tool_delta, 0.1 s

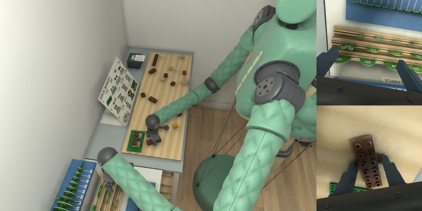R -41 1322 812, 0 100 0, 32 0 -95, 48. L -212 1084 457, 0 100 0, -23 0 -97, 110. Base. Camera 2112, -1 77 64, 100 1 0

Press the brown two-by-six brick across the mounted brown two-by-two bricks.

R500500500500500501460 L500500500500500500500 B500500500
